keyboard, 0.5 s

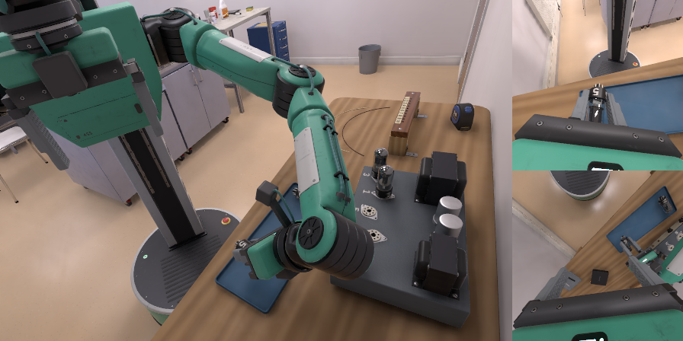R -218 153 305, 0 100 0, 92 0 40, 110. L -90 418 316, -65 59 48, 72 27 64, 31. Camera 506, -11 60 79, 98 18 0

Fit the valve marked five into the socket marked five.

L> d65 r42 w20 k29 e29 j16 x30
